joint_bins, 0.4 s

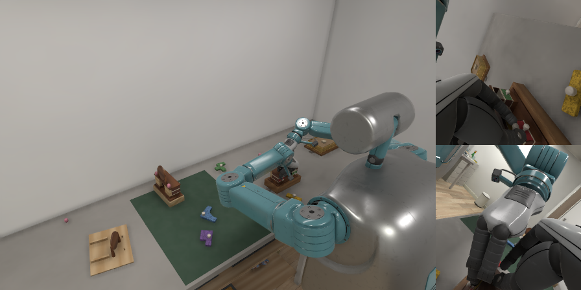R joints 79 45 -72 83 131 -69 -76, 506 -132 111, -6 37 -93, -16 91 38, 1, tips 15 35 125, 16 58 125, 6 44 74. L joints 87 6 -86 94 57 -55 -6, 485 -136 84, 38 0 -92, 1 100 0, 3, tips 18 -32 124, 17 -57 124, 7 -44 72. Torso joints 236. Base. Camera -161 697 844, 69 -51 -51, -59 -81 1

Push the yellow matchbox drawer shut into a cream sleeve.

129 129 128 130 128 129 130 21 128 128 128 128 128 128 128 128 128 127 129 127 139 121 123 138 0 127 138 131 127 118 132 128 128 128 128 128 128 128
